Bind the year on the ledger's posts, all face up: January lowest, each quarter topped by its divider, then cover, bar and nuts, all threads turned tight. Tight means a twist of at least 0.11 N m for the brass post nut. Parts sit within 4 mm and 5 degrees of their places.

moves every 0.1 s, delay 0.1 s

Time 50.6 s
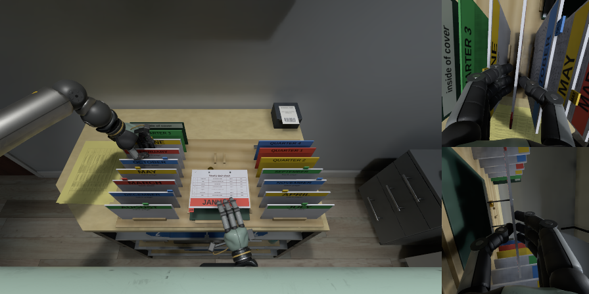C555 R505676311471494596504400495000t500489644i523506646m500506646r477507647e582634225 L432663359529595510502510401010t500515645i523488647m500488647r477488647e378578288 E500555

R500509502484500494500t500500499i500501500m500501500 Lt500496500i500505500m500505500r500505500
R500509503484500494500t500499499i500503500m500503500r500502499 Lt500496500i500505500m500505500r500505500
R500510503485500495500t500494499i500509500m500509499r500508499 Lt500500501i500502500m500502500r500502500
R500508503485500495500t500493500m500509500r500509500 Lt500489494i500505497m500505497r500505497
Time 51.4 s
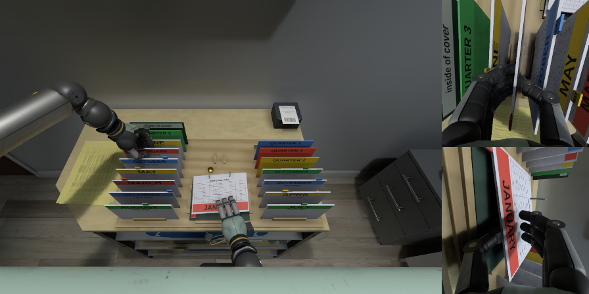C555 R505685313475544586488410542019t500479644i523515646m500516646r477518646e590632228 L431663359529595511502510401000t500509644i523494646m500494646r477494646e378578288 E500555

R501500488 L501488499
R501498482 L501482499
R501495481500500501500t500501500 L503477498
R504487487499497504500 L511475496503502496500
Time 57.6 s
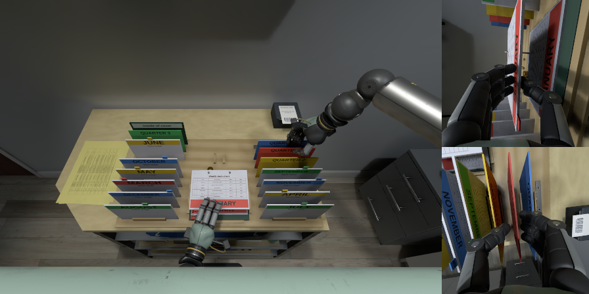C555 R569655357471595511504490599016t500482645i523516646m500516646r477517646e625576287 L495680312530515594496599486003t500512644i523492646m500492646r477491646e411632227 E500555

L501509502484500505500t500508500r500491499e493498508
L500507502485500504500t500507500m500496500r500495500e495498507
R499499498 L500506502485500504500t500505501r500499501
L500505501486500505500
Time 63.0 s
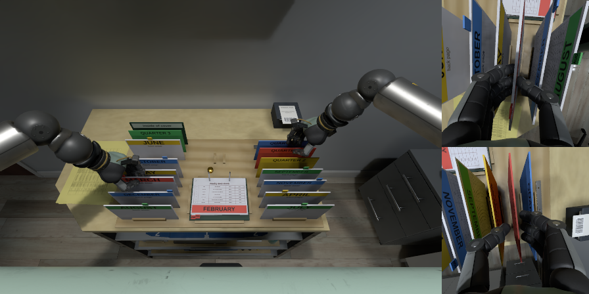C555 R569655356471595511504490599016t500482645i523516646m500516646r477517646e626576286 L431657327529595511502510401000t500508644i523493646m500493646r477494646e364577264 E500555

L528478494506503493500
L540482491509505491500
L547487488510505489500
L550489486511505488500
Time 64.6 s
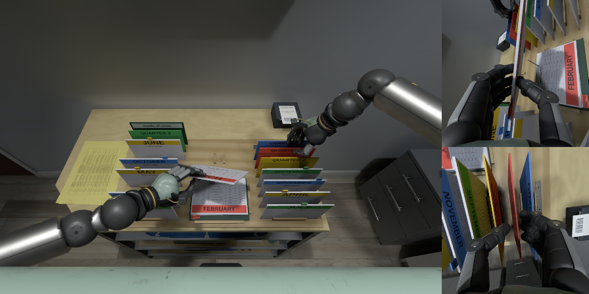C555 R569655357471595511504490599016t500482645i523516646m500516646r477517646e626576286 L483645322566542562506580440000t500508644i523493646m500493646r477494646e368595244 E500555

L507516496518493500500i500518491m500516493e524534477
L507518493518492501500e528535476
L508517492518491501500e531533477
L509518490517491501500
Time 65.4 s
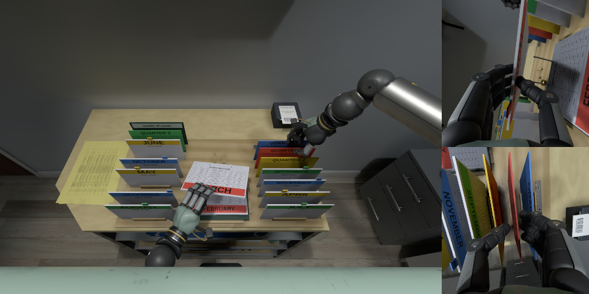C555 R569655357471595511504490599016t500482645i523516646m500516646r477517646e626576286 L490660316546504589512599490000t500508644i523493646m500493646r477494646e393622225 E500555

L510517488514490502500
L509515489512491502500
L507512491510493502500
L503508495507495501500
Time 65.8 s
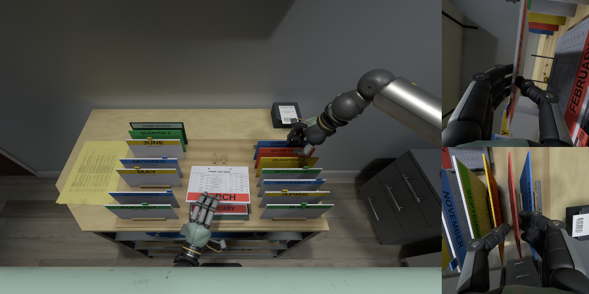C555 R569655357471595511504490599016t500482645i523516646m500516646r477517646e625576286 L494667312533487593508599511000t500508644i523493646m500493646r477494646e412631218 E500555

L500505498505497500500
L499502499
hold
Lt500472481
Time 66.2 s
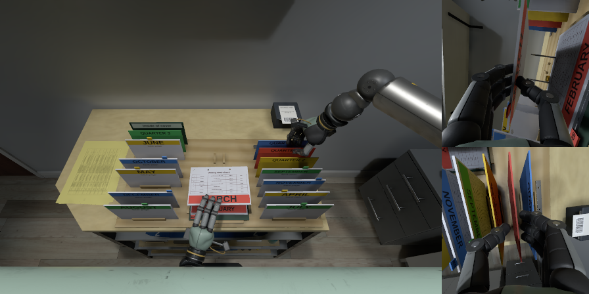C555 R569655357471595511504490599016t500482645i523516646m500516646r477517646e625576286 L495669311530482594507598517000t500508644i523493646m500493646r477494646e420633217 E500555

hold
hold
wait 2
L498500499
hold
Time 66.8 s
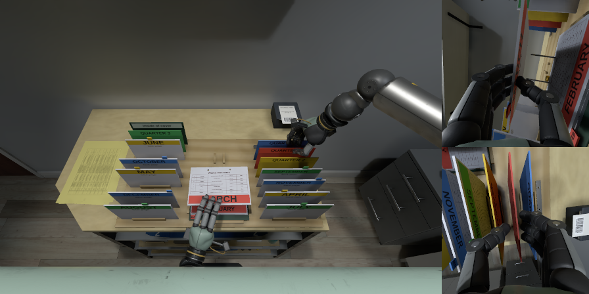C555 R569655357471595511504490599016t500482645i523516646m500516646r477517646e625576286 L495669311530482594507598517000t500508644i523492646m500493646r477494646e420633217 E500555

hold
hold
L499502499500499502500
L499505500500500504500
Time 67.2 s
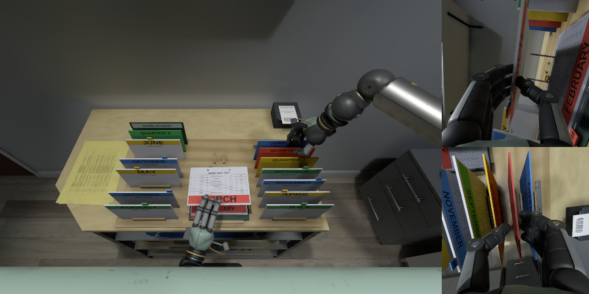C555 R569655357471595511504490599016t500482645i523516646m500516646r477517646e625576286 L495669311530482594506598517000t500508644i523492646m500493646r477494646e420633217 E500555

L500506500
L499506499
L499508499
L499510499t500472482i500519490m500516492
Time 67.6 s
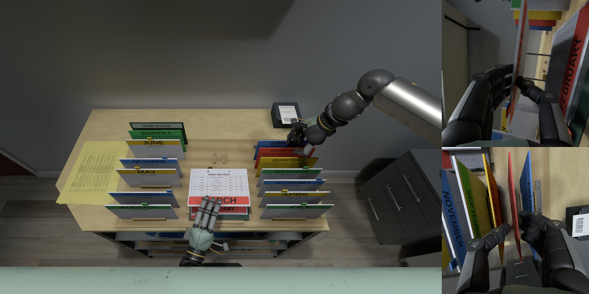C555 R569655357471595511504490599016t500482645i523516646m500516646r477517646e625576286 L495672311531483594503599517000t500508644i523492646m500493646r477494646e421633218 E500555

L499506499
hold
hold
R499512500t500502500i500499500m500499500r500499500 L499502500493499502500t500479488i500515493m500512495r500514494
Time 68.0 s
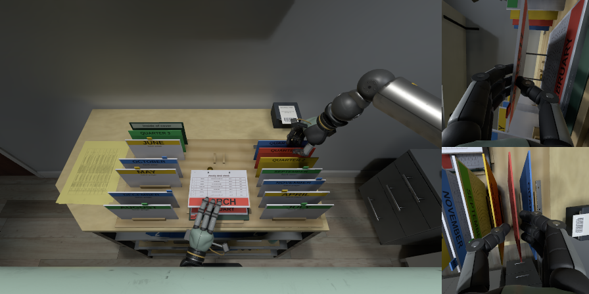C555 R569655357471595511504490599016t500482645i523516646m500516646r477517646e625576286 L495675311531483594503599517000t500508644i523493646m500493646r477494646e423634218 E500555

R499524501t500505500i500495500m500496500r500496500 L499505500485499504500t500492496i500505498m500504498r500505498
R499518501t500505500 L500507500482500505500t500501500i500499500m500499500r500500499
Rt500505500i500495500m500496500r500496500 L500508500482500505500r500499500
R499499499t500505500i500495500m500496500r500495500 L500508501483500505500i500499500m500499500e487496503
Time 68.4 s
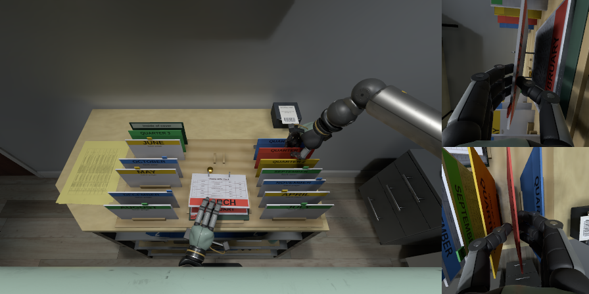C555 R569662358471595511504490599009t500486645i523512647m500513646r477513646e624579287 L495678312530506595497600495001t500510644i523491647m500492646r477493646e417632217 E500555

Rt500505500i500495500m500496500 L500509501482499505500t500500499r500499500e490497505
Rt500505500i500495500m500496500r500495500 L500510502482499505500t500502500i500497500m500497500r500497500e493498504
Rt500505500i500495500m500495500r500495500 L501510502482500504500t500507500i500493500m500494500r500492500
Rt500500499i500500499m500495500r500495500 L500507503482500505500t500508500i500493499m500494500
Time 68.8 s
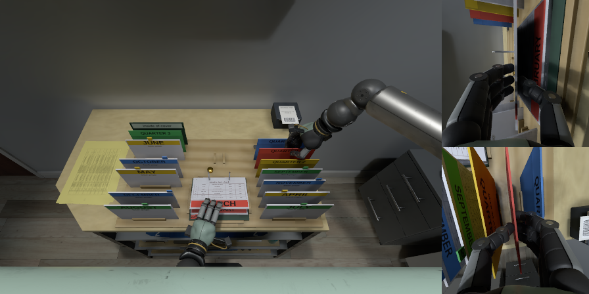C555 R569662358471595511504490599001t500490646i523508647m500509646r477509647e624579287 L495683313528533590490594469005t500512644i523489647m500490646r477490646e413631218 E500555

R499498499t500503499i500498499m500500499r500499500 L500505502483500505500t500508500i500496500m500495500
R499495499t500515493i500492497m500495498r500494497 L500502496490500503500t500506500
R499489499t500527485i500486494m500489495r500488494 L499500489t500504500
R499482499t500533478i500481491m500483492r500483491 L499498482
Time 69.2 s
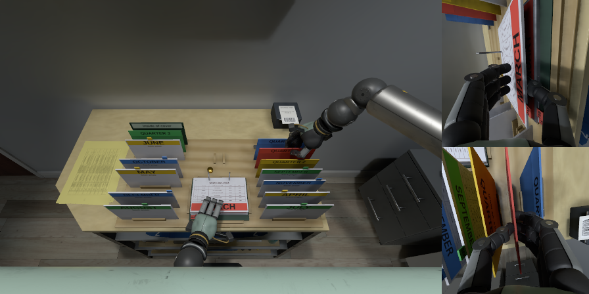C555 R569661357471595511504490599000t500492645i523507647m500507646r477507647e624579286 L496686312526551582484586451019t500520644i523484647m500484646r477484647e412631218 E500555

R497477498501500501500i500481490 L498495480500500499500t500502501
R491475496504498504500i500480490m500483491r500482491 L494487486499503496500t500501501
R484477494508496507500 L489477493497507493500t500499501
R477481491511495509500 L482470500495510490500t500496500
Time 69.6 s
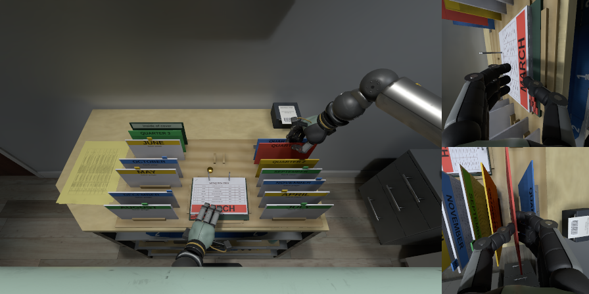C555 R567651357467593515503485599000t500493645i523507647m500507646r477507646e626576285 L494682306530551580486586450021t500522645i523484647m500484646r477484647e408628215 E500555

R474487488513495510500 L478466506494511488500
R472490487515495510500 L476462511491510489500
R471493485515495510500 L475460516488510490500t500498500e441453544
R471495483515495509500 L476462520486508492500e449449549
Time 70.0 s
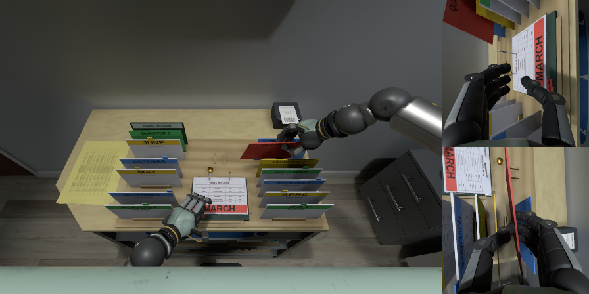C555 R555646353453583530499466594000t500493645i523507647m500507646r477507646e633577274 L485666309550554568492581442018t500519645i523484647m500484646r477484647e384615224 E500555

R470498483516495508500 L475464524485505495500
R469499482517496508500 L471470526483502498500
R470500482517497507500 L468478525482500501500
R470500481517497507500e501510485 L464484525482498503500
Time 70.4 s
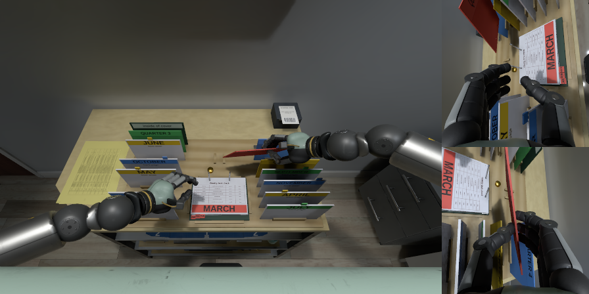C555 R542645346442568544498444583000t500493645i523507647m500507646r477507646e637579264 L474653319556565551492566425017t500518645i523484647m500484646r477484647e367594243 E500555

R470501482517498506500e499513488 L462490524483496504500
R470501484518499506500 L461493522483495505500
R469502484518500505500 L461495520483494506500
R470504484518501505500 L461496518484493507500
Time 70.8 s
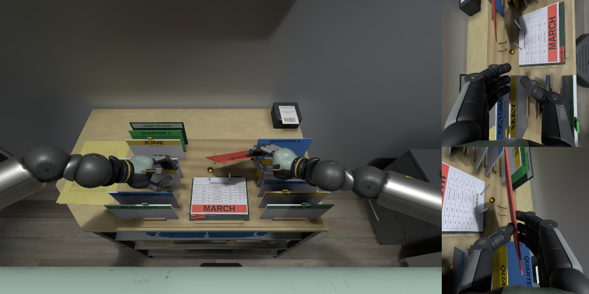C555 R528645339435550558501425566000t500493645i523507647m500507646r477507646e637585258 L457649329549579536494545411017t500518645i523484647m500484646r477484647e363583255 E500555

R471505486518503504500 L461498515484494507500
R474508485518504503500 L462500512485494507500
R476511483518505502500 L465502510486494508500
R479513481518507502500 L475505507487495507500e510499526
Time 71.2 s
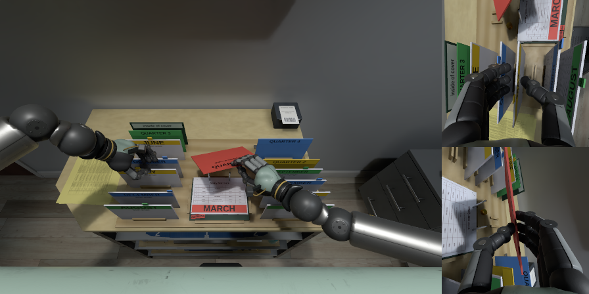C555 R516648333436530571507411544000t500493645i523507647m500507646r477507646e629601252 L440649336537590521499523403017t500518645i523484647m500484646r477484647e365581264 E500555

R481515478517509501500 L485507504489496506500e509496525
R486516478516510500500 L493513501494498504500e506497516
R488517477516510500500 L498518499e503499507
R491517476515511499500 L500513498500500501500e502500503
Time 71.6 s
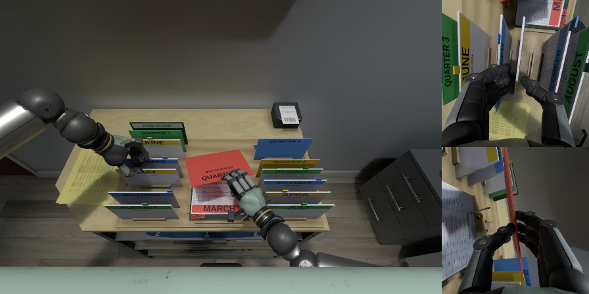C555 R508654324446510583512403519000t500493645i523507647m500507646r477507646e615618242 L434653338530595510503510401017t500518645i523484647m500484646r477484647e368580272 E500555

R493518476514512499500
R495519477514512498500
R497519479513512498500
R498517483511510499500
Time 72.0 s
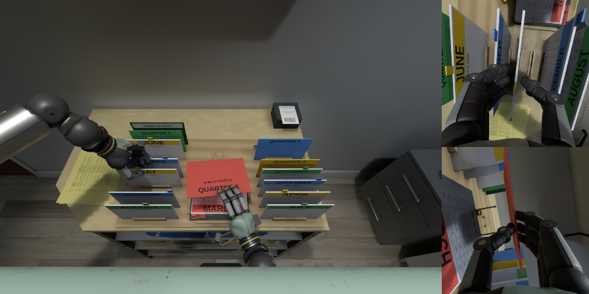C555 R506663315461492592511401496000t500493645i523507647m500507646r477507646e597629232 L434656338529595510503510401017t500518645i523484647m500484646r477484647e369580273 E500555

R498513487508508499500t500530480r500482490
R500509492505506499500
R500506496504504500500
R501502498502502500500 L502499499
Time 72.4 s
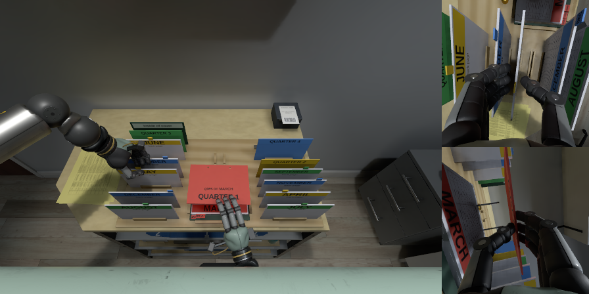C555 R505668310471482594508402484000t500493645i523507647m500507646r477507646e583634225 L434656338529595511503510401017t500518645i523484647m500484646r477484647e369580273 E500555

R501500499
hold
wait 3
R502499499
R503499499 L502499499
